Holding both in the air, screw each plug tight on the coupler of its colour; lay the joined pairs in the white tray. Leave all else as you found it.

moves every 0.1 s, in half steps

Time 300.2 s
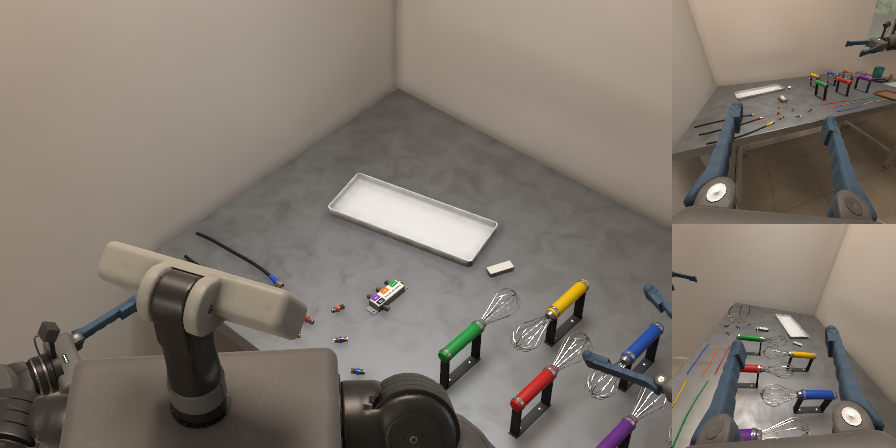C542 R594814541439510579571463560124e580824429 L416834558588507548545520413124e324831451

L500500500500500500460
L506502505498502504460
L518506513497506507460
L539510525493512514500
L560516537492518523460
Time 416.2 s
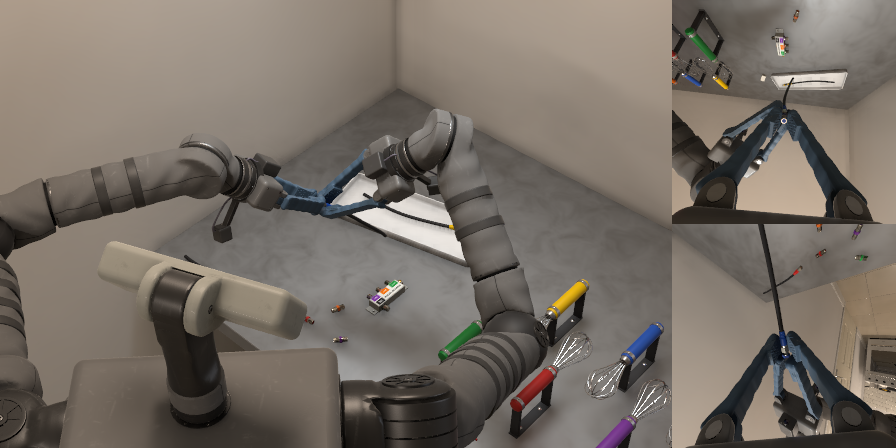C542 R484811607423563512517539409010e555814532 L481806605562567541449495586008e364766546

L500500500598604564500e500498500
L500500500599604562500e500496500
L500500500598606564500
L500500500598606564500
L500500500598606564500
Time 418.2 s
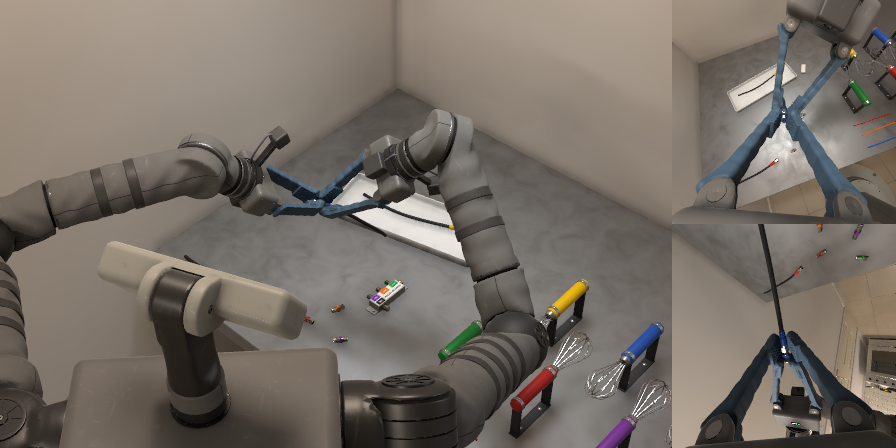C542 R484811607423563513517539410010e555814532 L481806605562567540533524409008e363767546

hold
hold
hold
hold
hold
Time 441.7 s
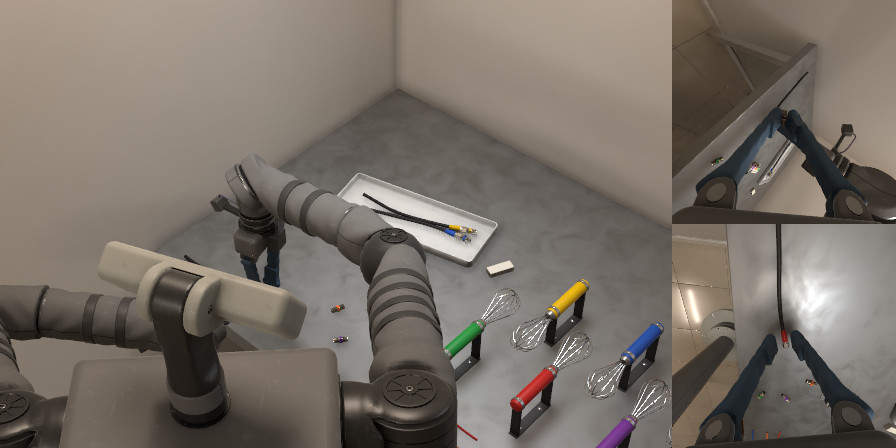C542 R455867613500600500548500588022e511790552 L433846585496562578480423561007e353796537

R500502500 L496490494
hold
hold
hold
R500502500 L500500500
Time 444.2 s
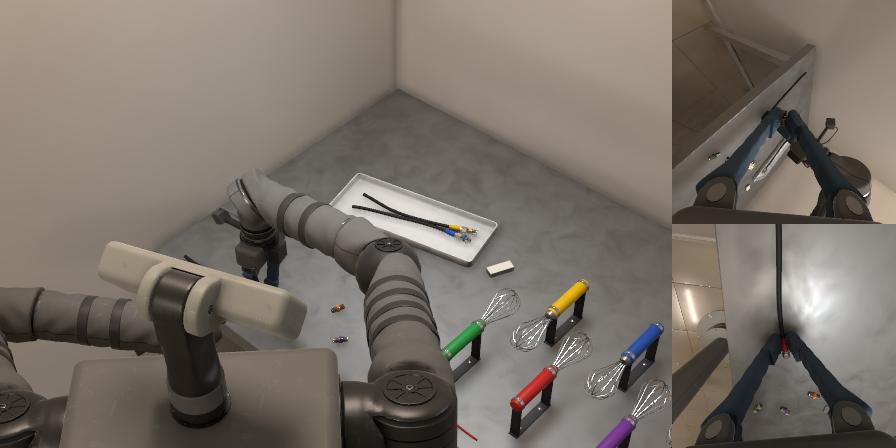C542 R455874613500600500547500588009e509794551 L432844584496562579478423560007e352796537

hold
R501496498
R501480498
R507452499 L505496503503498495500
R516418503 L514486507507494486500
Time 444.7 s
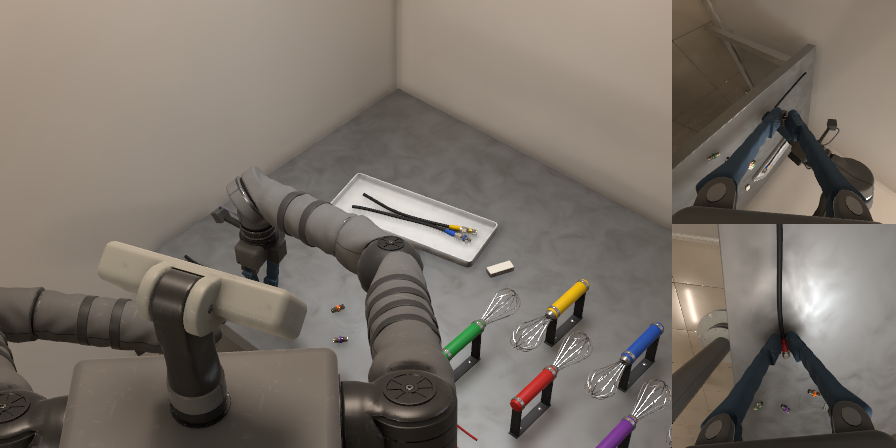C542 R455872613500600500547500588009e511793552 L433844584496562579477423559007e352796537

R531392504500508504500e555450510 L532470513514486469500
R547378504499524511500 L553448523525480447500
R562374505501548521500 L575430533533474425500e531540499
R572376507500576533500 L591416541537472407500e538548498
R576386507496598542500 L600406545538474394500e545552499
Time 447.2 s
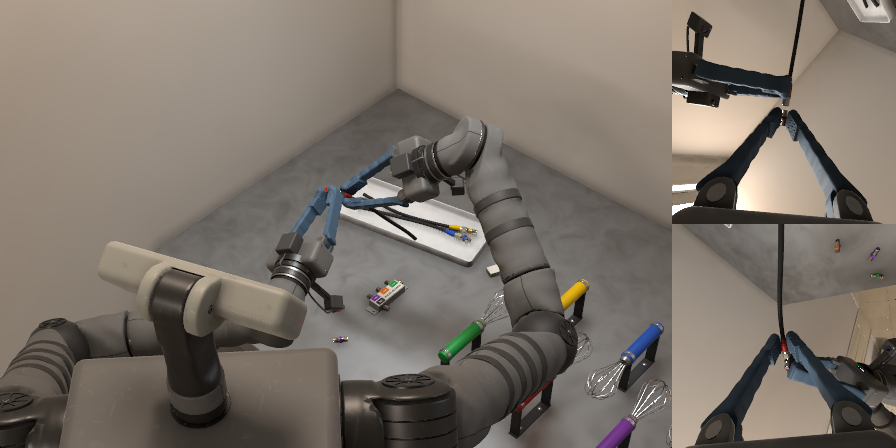C542 R493813615421557521510547412009e565810528 L487805610533485593420547536007e383818537

hold
hold
hold
hold
hold
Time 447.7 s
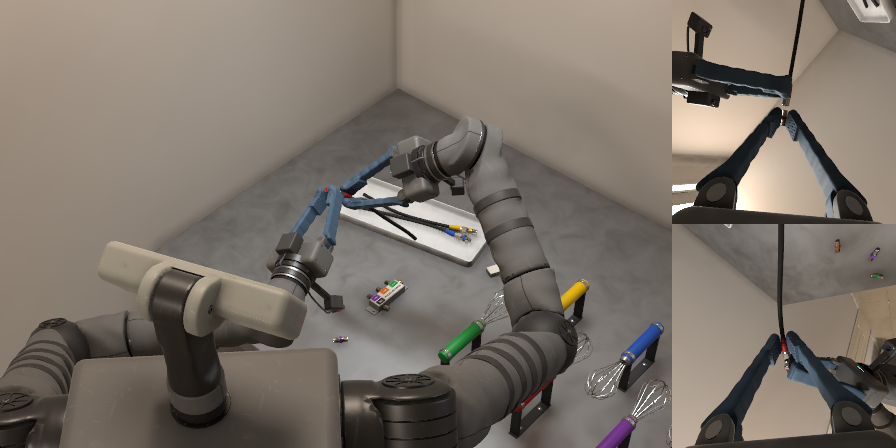C542 R493813615421557521510547412009e565810528 L487805610533485593420547536007e383818537

hold
hold
hold
hold
hold
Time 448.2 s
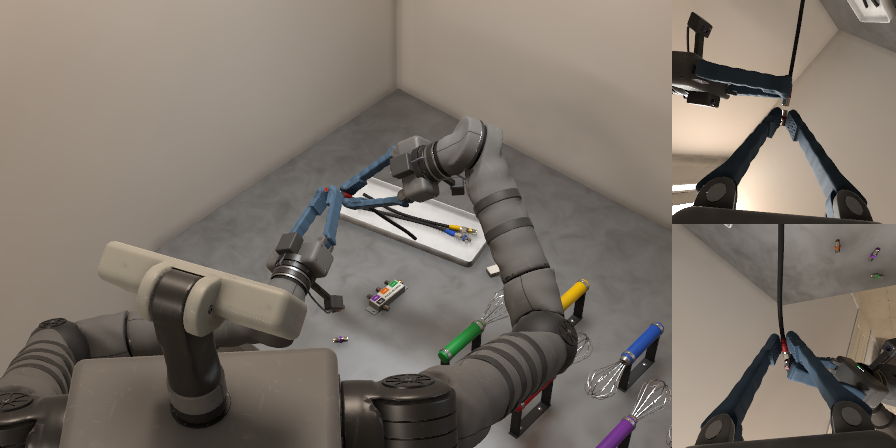C542 R493813615421557521510547412009e565810528 L487805610533485593420547536007e383818537

hold
hold
hold
hold
hold
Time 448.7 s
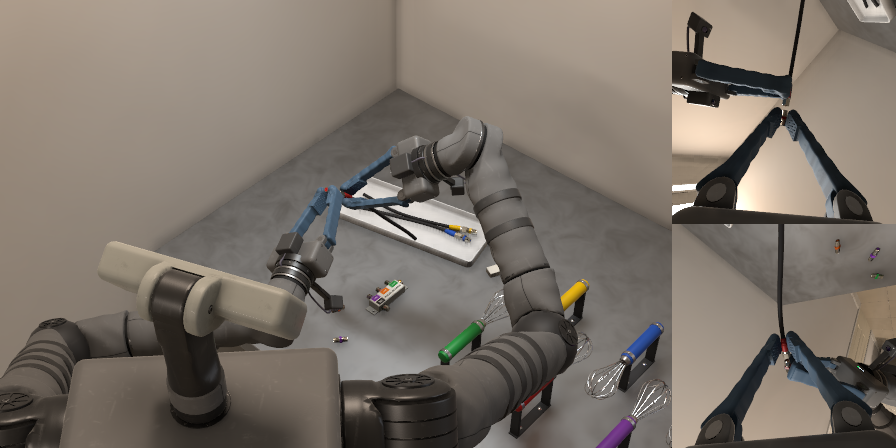C542 R493813615421557521510547412009e565810528 L487805610533485593420547536007e383818537

hold
hold
hold
hold
hold
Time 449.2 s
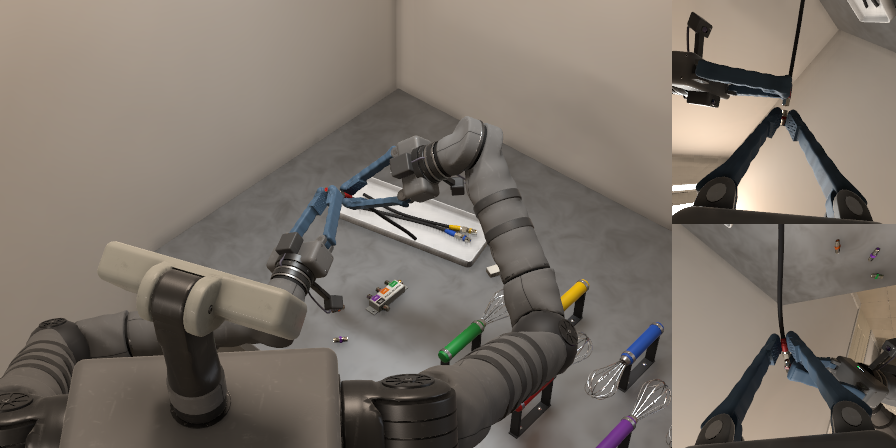C542 R493813615421557521510547412009e565810528 L487805610533485593420547536007e383818537

hold
hold
hold
hold
hold
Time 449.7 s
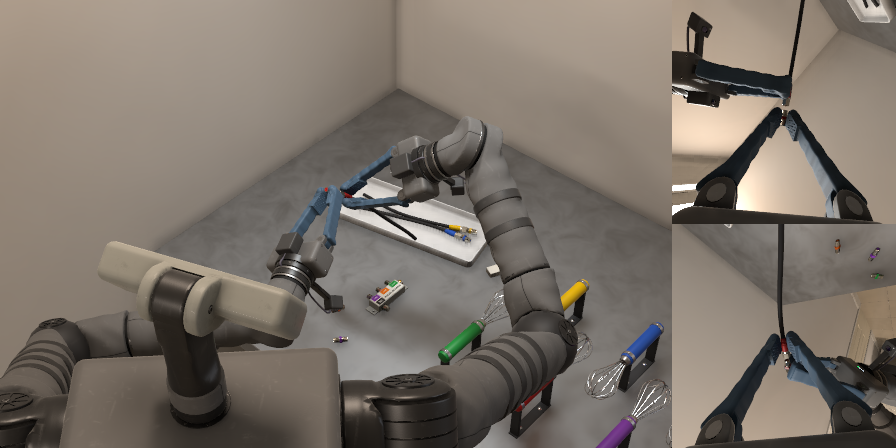C542 R493813615421557521510547412009e565810528 L487805610533485593420547536007e383818537

hold
hold
hold
hold
hold
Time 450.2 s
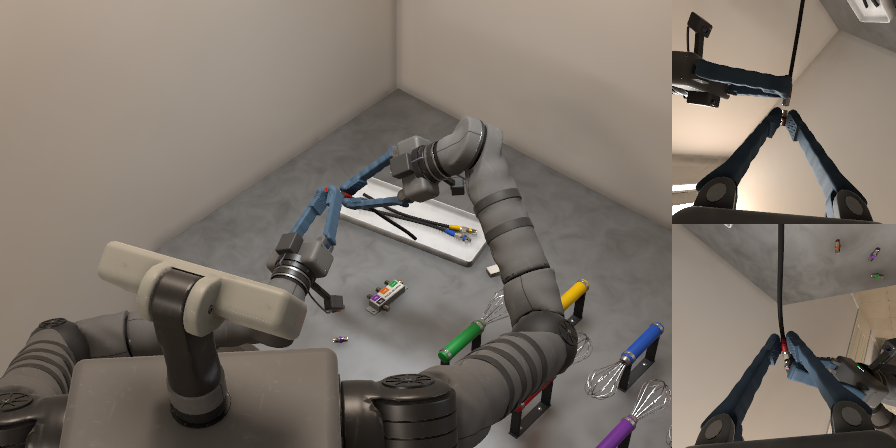C542 R493813615421557521510547412009e565810528 L487805610533485593420547536007e383818537

hold
hold
hold
L502504501
L504506502
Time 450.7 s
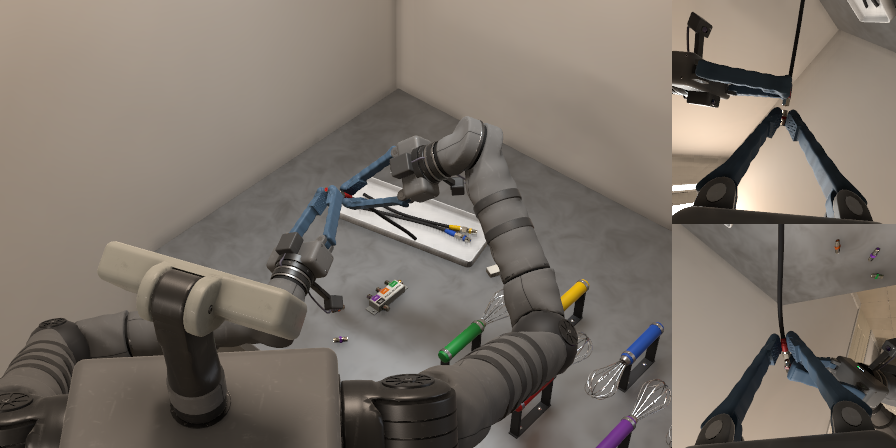C542 R493813615421557521510547412009e565810528 L487805610533485593420547536007e383818537

L505508503
L505506503
L505506503
L505504503
hold
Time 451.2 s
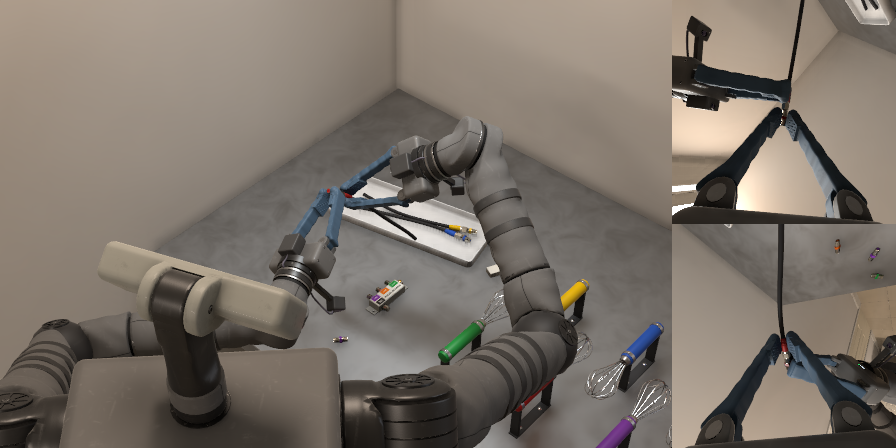C542 R493813615421557521510547412009e565810528 L488806610533485593420547536007e384819537

hold
hold
hold
L502502501
hold
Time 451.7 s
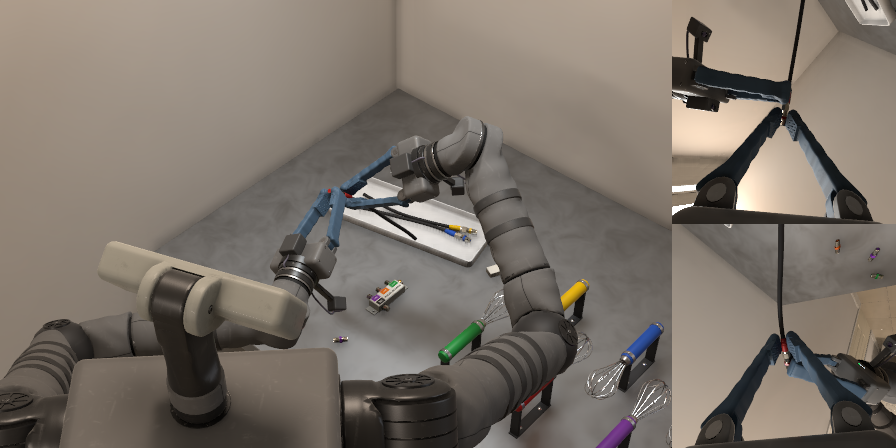C542 R493813615421557521510547412009e565810528 L489806610533485593420547536007e384819537

L504504502
hold
hold
hold
L502502501
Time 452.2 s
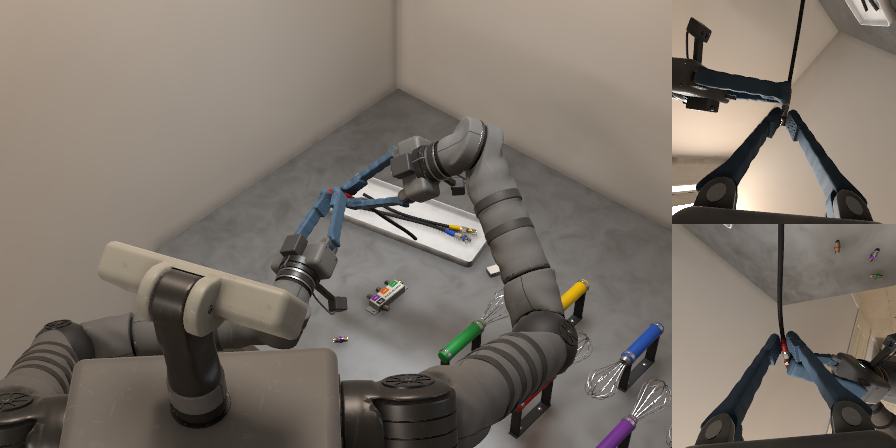C542 R494813615421557521510547412009e565810528 L489806611533485593420547536007e385819536

hold
hold
hold
hold
hold
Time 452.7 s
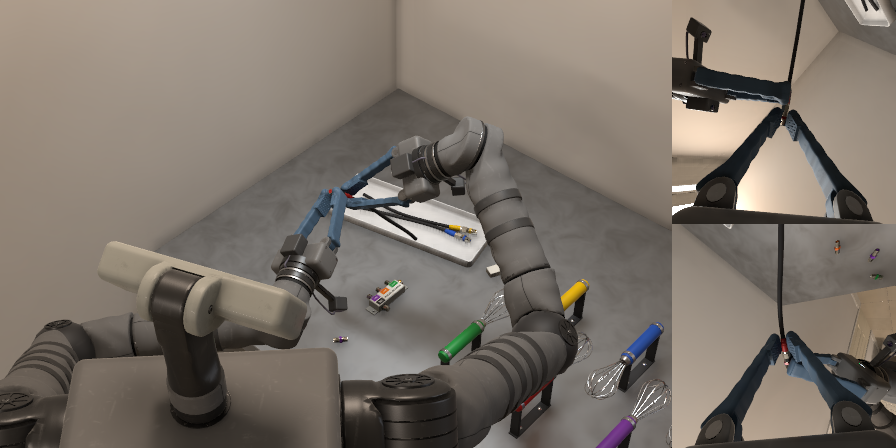C542 R494813615421557521510547412009e565810527 L489807611533485593420547536007e385819536

hold
hold
hold
hold
hold
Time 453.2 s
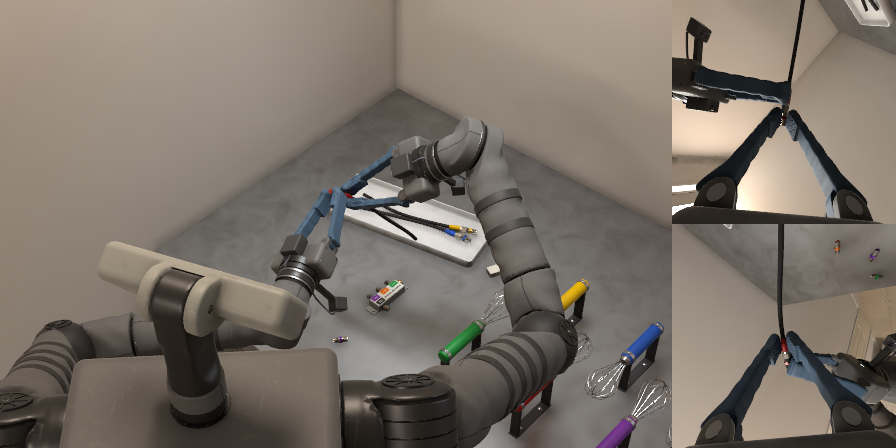C542 R494813615421557521510547412009e565810527 L489807611533485593420547536007e385819536

hold
hold
hold
hold
hold
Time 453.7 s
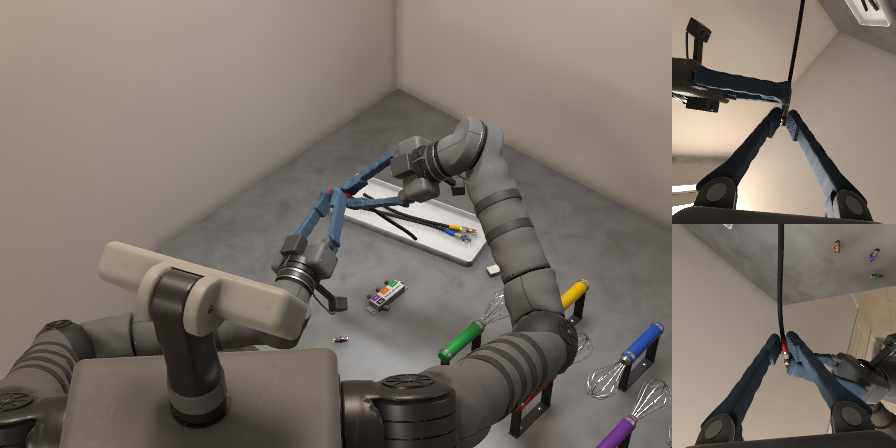C542 R494813615421557521510547412009e565810527 L489807611533485593420547536007e385819536

hold
hold
hold
hold
hold
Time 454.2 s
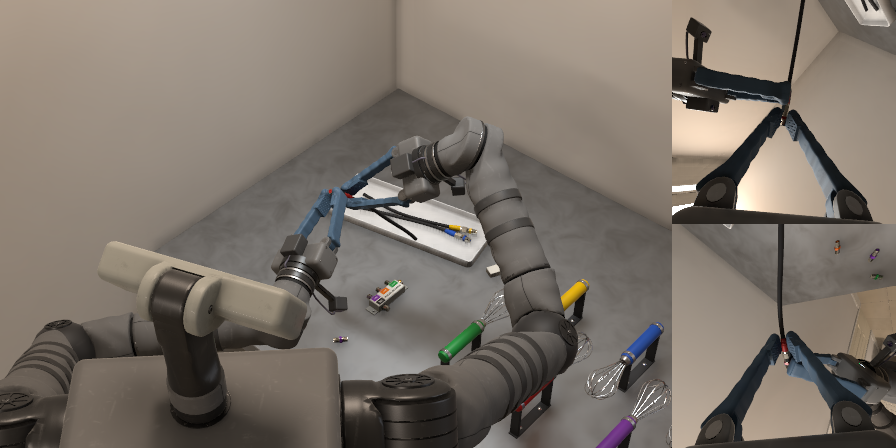C542 R494813615421557521510547412009e565810527 L489807611533485593420547536007e385819536

hold
hold
hold
hold
hold
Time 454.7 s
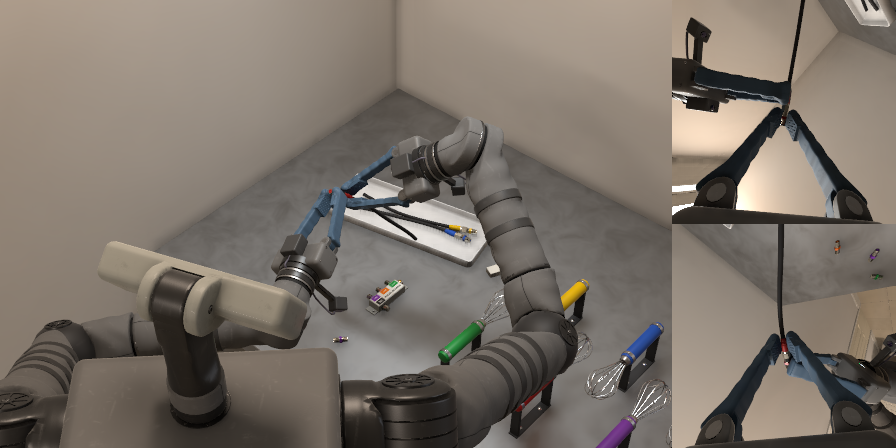C542 R494813615421557521510547412009e565810527 L489807611533485593420547536007e385819536

hold
hold
hold
hold
hold
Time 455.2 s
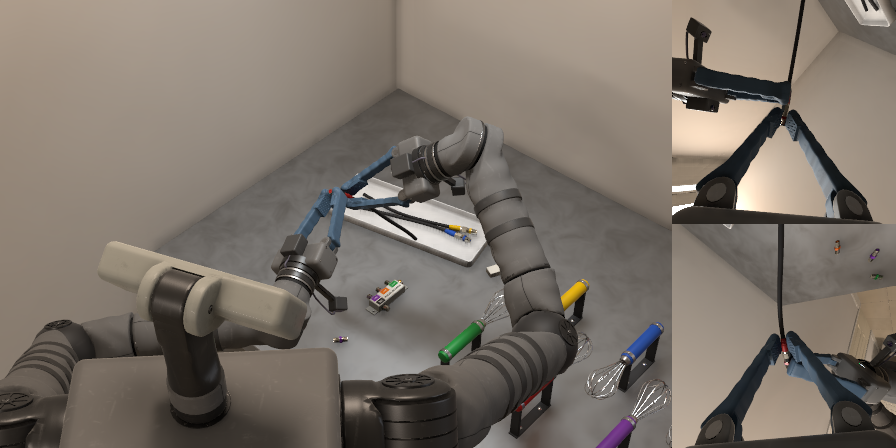C542 R494813615421557521510547412009e565810527 L489807611533485593420547536007e385819536

hold
hold
L502502501500500500512
hold
hold
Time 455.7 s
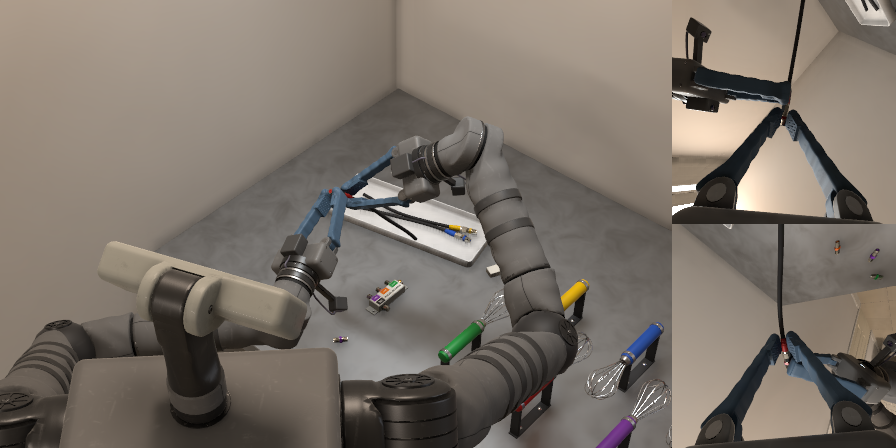C542 R494813615421557521510547412009e565810527 L489807611533484593420547536007e385819536

hold
hold
hold
hold
hold
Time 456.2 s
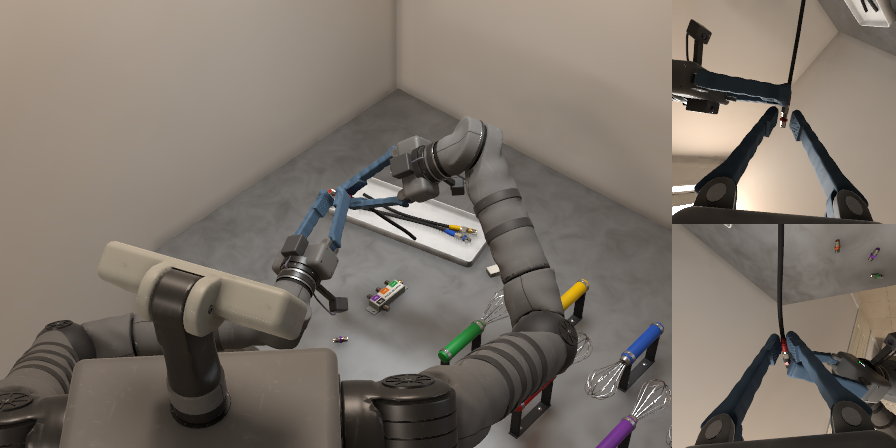C542 R493813615421557521510547412009e565810528 L489807611533485593420547536019e385819536

hold
L498498499495502502500
L498498499489506504500
L496498498481512509500e470466517
L496498498473516511500e460450523
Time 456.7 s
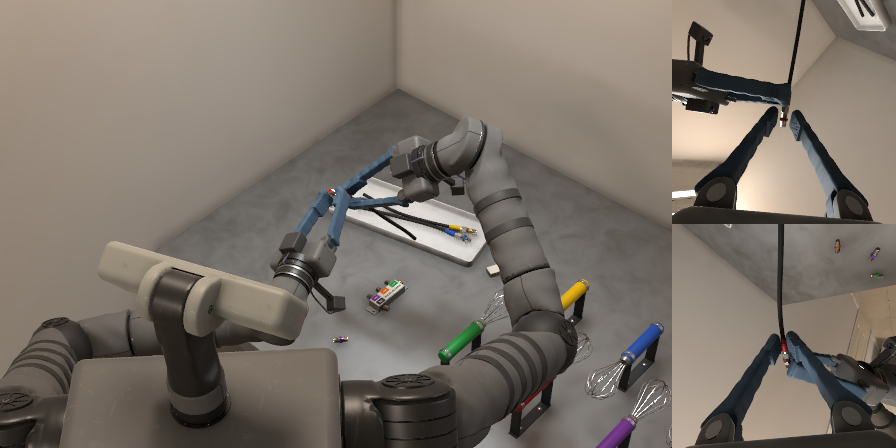C542 R493813615421557521510547412009e565810528 L489807611536489593420548536019e383817537

L496496498466520515500
L497496496461520517500
L497496496461522517500
L497496496461522517500
L497496496461524517500e463404527
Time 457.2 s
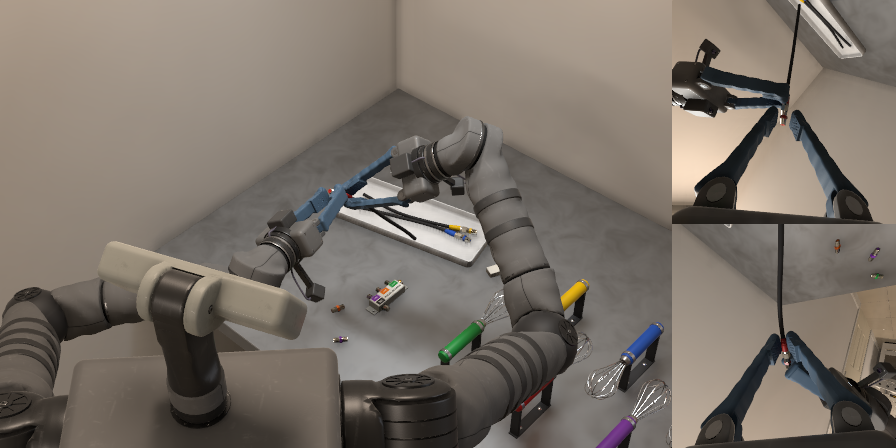C542 R493813615421557521510547412009e565810528 L488806610547515587420548536019e375805542

L496496498461522517500
L498496499461522517500
L498498499461522517500
L500498500464520516500
L500498500465520514500
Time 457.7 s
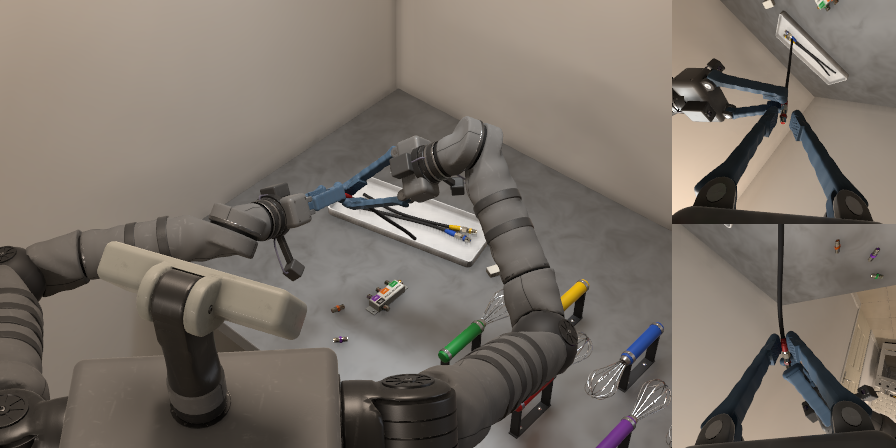C542 R493813615421557521510547412009e565810528 L488806610556541572420548535019e370786546

L500498500466518515500
L499498502467518513500
L502498501469518514500
L502500501469518514500
L502498501473516511500e520446505
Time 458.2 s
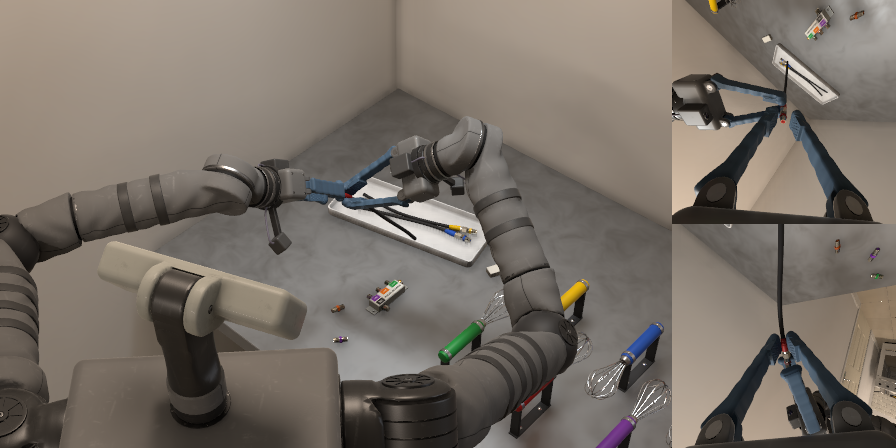C542 R493813615421557521510547412009e565810528 L488806611559560555419548534019e371772548

L502498501475514510500
L502500501466492493500
L502500501448460474500
L500500500434432456500
L500500500425418447500
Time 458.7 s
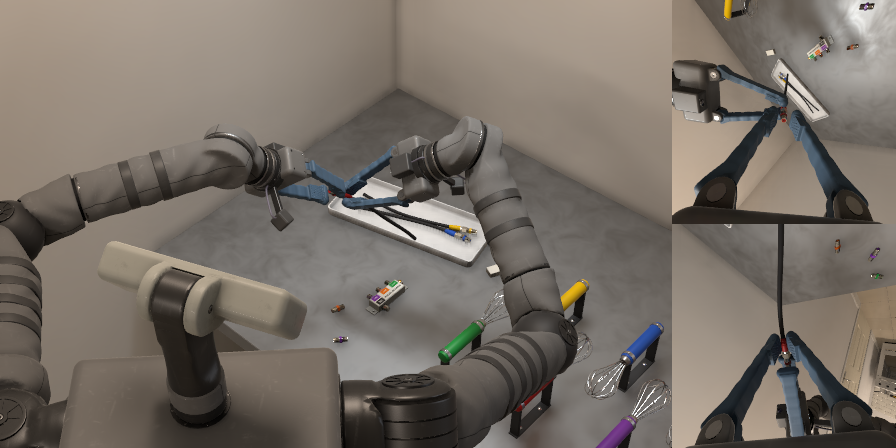C542 R493813615421557521510547412009e565810528 L488806611559568544421561511019e374767548

L500500500423412444500
L500500500421410443500
L500500500419408442500e500496500
L500500500421408443500
L500500500438428453500
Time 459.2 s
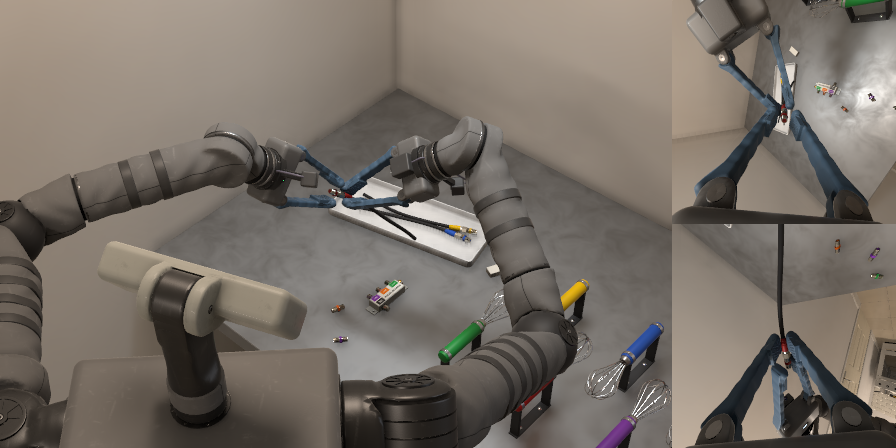C542 R493813615421557521510547412009e565810528 L488806611559568543464570438019e374767549

L500500500461454471500
hold
hold
hold
hold
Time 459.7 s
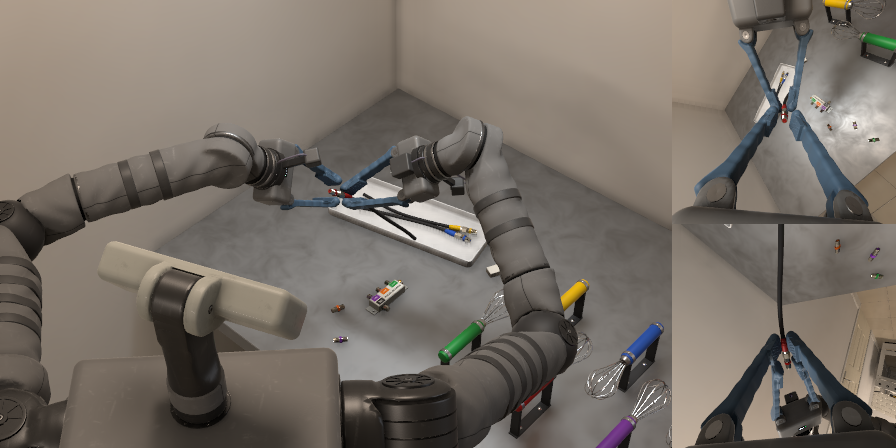C542 R493813615421557521510547412009e565810528 L488806611559568544487561422019e374767548

hold
L501500498500500500480
L503502499
hold
hold
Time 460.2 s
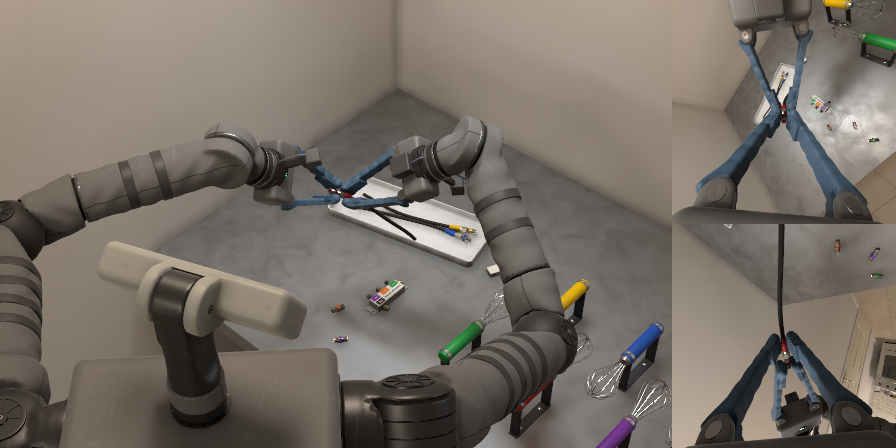C542 R493813615421557521510547412009e565810528 L489806611559568544487561422008e374767549

hold
R500500500500500500510
R500500500500500500508
hold
hold
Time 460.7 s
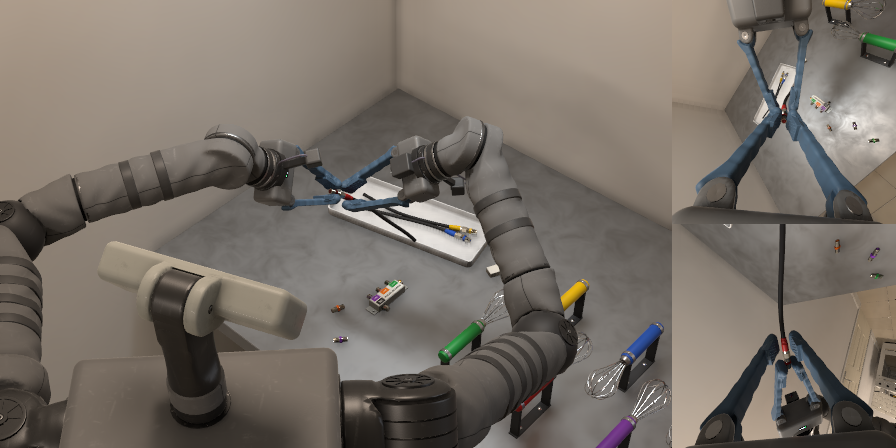C542 R494813615421557521510547412019e565810528 L489806611559568544487561422008e374767549

L500498500502502501500
R496496498 L500498500517518510500
R492492494 L500498500534538522500
R488490492 L500500500548556534500
R486488491 L500500500555562539500
